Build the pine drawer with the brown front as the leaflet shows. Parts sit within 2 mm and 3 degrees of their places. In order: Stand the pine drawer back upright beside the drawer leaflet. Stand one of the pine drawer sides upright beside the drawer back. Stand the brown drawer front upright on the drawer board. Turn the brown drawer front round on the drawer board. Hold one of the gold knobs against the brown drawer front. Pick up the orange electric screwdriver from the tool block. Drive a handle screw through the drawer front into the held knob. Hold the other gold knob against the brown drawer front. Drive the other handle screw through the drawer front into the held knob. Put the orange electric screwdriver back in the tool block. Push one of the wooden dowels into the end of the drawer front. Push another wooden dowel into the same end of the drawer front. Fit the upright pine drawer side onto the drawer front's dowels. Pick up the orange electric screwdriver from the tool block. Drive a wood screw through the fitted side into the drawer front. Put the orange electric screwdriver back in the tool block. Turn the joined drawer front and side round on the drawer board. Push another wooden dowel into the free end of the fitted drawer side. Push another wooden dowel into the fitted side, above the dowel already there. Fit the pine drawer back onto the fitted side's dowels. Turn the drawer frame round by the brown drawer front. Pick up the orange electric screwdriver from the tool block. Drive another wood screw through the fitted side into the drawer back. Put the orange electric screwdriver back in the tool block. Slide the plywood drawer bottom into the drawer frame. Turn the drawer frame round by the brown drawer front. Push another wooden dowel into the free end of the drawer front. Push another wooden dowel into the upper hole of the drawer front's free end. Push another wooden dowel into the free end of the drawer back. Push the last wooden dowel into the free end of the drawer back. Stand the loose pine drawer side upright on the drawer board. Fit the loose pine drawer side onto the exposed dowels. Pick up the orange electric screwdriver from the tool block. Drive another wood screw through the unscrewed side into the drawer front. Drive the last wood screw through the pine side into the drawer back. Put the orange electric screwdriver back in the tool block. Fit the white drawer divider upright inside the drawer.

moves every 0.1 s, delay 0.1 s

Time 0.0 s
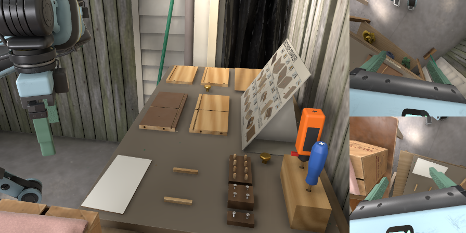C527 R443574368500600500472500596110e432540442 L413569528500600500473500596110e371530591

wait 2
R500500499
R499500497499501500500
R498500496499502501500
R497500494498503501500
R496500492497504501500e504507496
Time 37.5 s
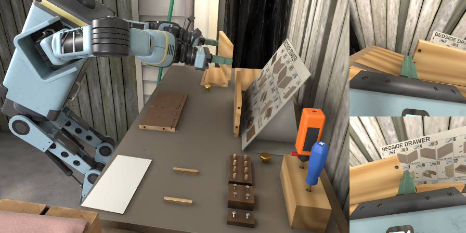C527 R551583502598517497497500400000e459546445 L550582568599516500500500400000e478583644

R478528480 L474528470500500500500
R473533489500497499500 L470533478
R470535494501497499500 L468535483
R469536496501497500500e483526485 L467536485500501500500
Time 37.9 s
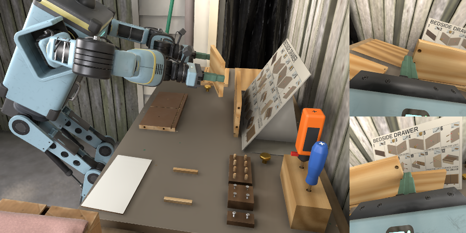C527 R542595492599517499499500400000e449556434 L540594558599516502502501400000e478590633

R471533497e484524487 L469533486
R481520499 L480521489
L492506494499502499500
hold
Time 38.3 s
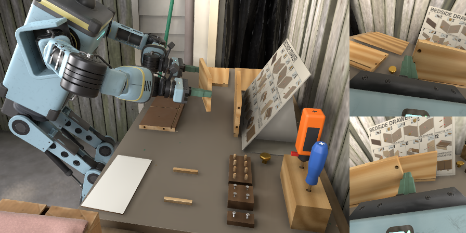C527 R532606489599517500500500400000e443565429 L530605555599516503503501400000e476598630

L499499496
R499499505 L499499495
hold
B500499499
B501498496
B502497493
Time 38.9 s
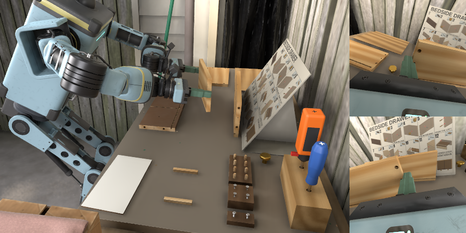C527 R532606489599517500500500400000e443565428 L530606555599516503503500400000e476599630

B502496491
B502495489
B502495487
B502494485
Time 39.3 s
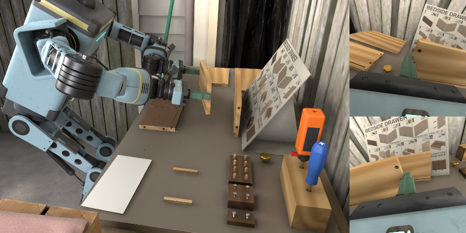C527 R531607483598517498498500400000e440565425 L530606549599516500500500400000e478599626

B503494484
B503493484
B503493483
B503493483
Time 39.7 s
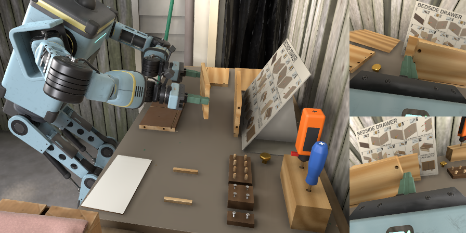C527 R528607474598517493493500400000e435565420 L531606540599516496496500400000e482599619

B503493484
B503494485
B502494486
B502495488
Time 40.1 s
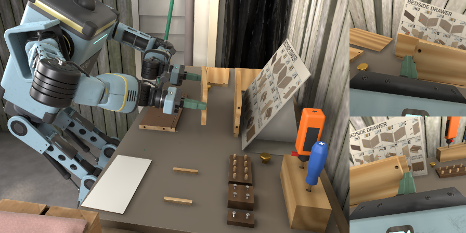C527 R525607464598517488488500401000e429565414 L531606529598516491491500400000e486599611

B502496490
B502497492
B501498495
B500499497
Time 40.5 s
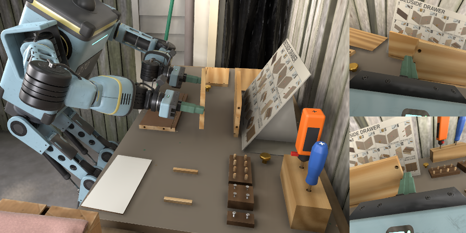C527 R523607457597517485485500401000e425565411 L530606523598516488488500401000e488599605

B500499497
B501497494
B502496490
B502495488
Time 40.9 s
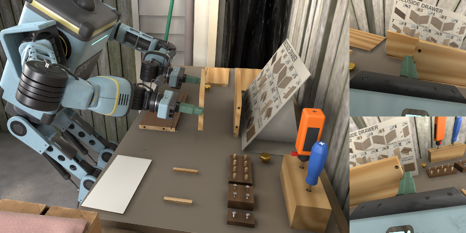C527 R522606455597517484484500401000e424565410 L530606520598516487486500401000e489599603

B502495489
B501497494
hold
hold
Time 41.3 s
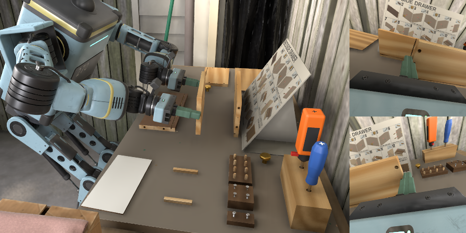C527 R519607449597517481481500402000e420565407 L529606514597516484483501401000e491599598

hold
hold
R503499504 L501499495
R516499501 L514499491
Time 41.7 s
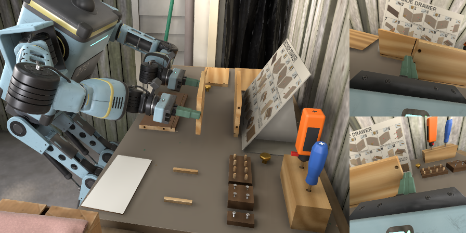C527 R519607449597517481481500402000e420565407 L529606514597516484484500401000e491599598

R531500498 L529499488
R538501497 L537500486
R537502497 L536502486500503500500
R528507499e520499510 L526507488
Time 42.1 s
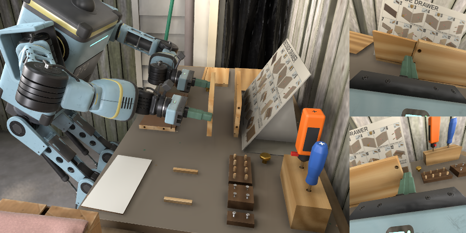C527 R530607446597517481481500402000e426565409 L540606511597516484484501401000e491597597

R517513502e515503508 L515512490
R508515504 L505515493
R503515505 L500514494
R501512506 L497512494
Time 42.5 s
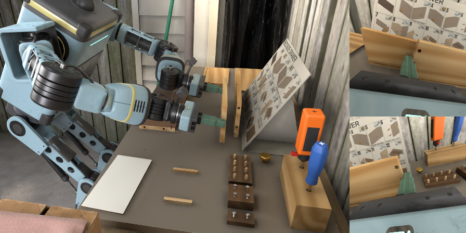C527 R538612444597517481481500402000e432567412 L549611509597516483483501401000e491597595

R500508506 L498508495
R501505506 L497506495
R501505506 L497506495
R500504506
